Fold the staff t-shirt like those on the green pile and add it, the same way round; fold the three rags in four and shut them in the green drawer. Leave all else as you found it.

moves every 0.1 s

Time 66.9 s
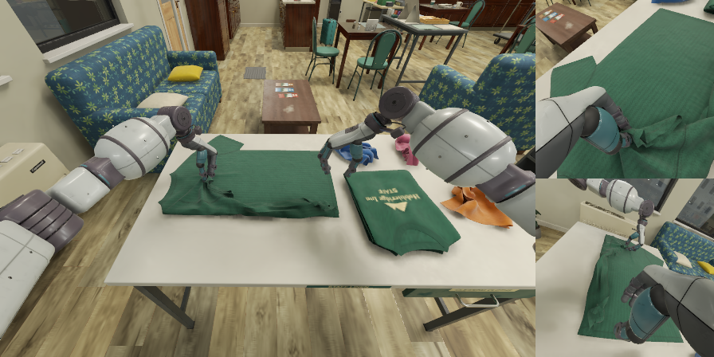C545 R554623383500599486406505534045t522525654i530591654m506591654e633587289 L434653403499585448457452423005t521456653i530431656m506430654e382592308 E500545

Lt501516500i500482499m500484501
Lt500509500i500489499
Li500495500
hold
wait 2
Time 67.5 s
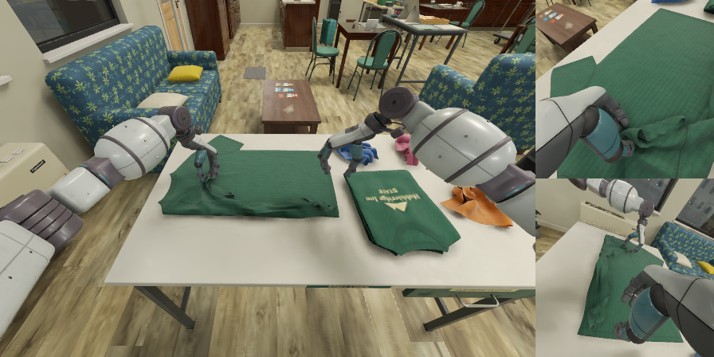C545 R554623383500599486406505534045t522525654i530591654m506591654e633587289 L434653403499585448457452423031t521468653i530416655m506417655e382592308 E500545

hold
hold
L500493502502499501500
L499484503504498501500
L499475505507496501500
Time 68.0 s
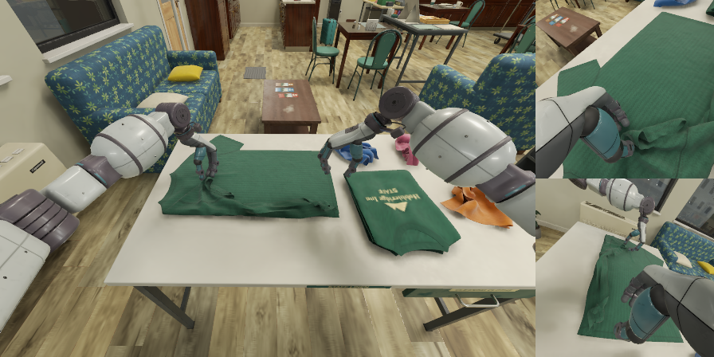C545 R554623383500599485406505534045t522525654i530591655m506591654e633587289 L434648404499587451459455421031t521468653i530416655m506417655e380591307 E500545

L499472506510495502500
L498471506513494503500
L499473505514492502500
L500476504515492502500
